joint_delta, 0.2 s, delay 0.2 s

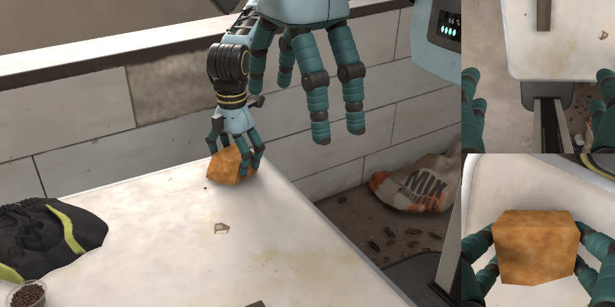R joints 47 73 -70 117 70 -77 -68, 384 -305 32, 0 0 -100, -37 93 0, 63, tips 19 -41 131, 19 38 131, -19 38 131, -19 -41 131. L joints 108 27 -85 89 -74 103 -25, 465 77 336, 0 0 -100, 0 -100 0, 112, tips 19 66 131, 19 -66 131, -19 -66 131, -19 66 131. Torso joints 530. Camera 680 424 516, -31 -80 -51, -92 40 -6

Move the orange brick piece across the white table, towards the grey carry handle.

R495497497495493507500485t500534491i500450479m500450479r500551481
